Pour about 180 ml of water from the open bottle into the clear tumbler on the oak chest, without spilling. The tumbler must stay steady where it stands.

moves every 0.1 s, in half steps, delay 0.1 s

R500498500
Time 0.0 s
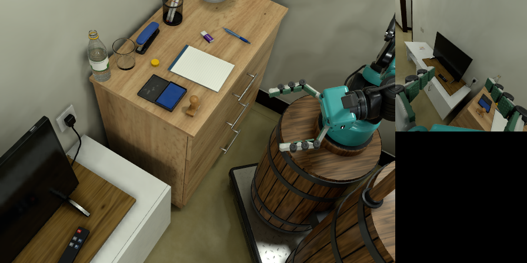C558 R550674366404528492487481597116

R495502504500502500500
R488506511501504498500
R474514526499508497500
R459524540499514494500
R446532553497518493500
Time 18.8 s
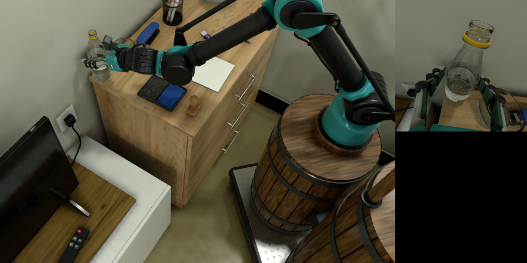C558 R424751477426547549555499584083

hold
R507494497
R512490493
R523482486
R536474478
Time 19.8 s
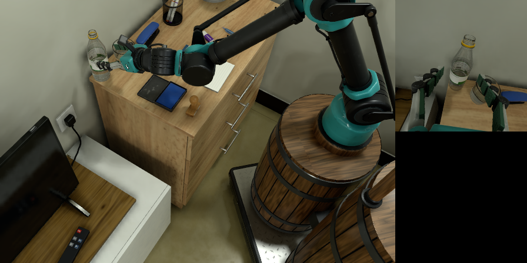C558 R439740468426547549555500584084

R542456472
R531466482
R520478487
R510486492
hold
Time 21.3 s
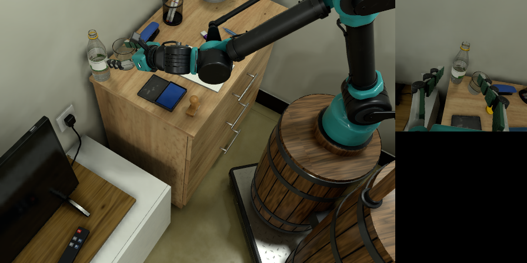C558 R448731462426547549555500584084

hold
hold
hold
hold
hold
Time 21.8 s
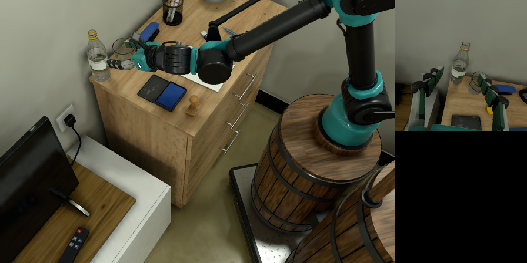C558 R448731462426547549555500584084

done
